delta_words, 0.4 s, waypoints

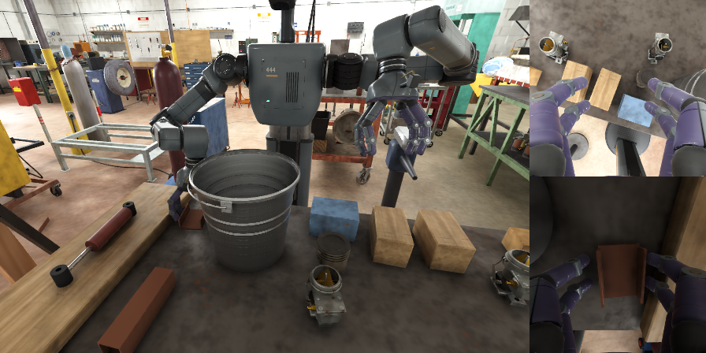R -244 528 711, -12 99 -10, -99 -11 6, 89, tips 22 -54 176, 22 54 176, -22 54 176, -22 -54 176. L 307 248 594, 0 91 -42, -100 -2 -6, 96, tips 22 58 176, 22 -58 176, -22 -58 176, -22 58 176. Camera 558, -1 48 88, 100 1 0

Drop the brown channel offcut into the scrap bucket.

R left 5 near 1 close 31t500517500i500499500m500498500r500517500 L right 0 open 1t500500500i500499500m500500500r500500500
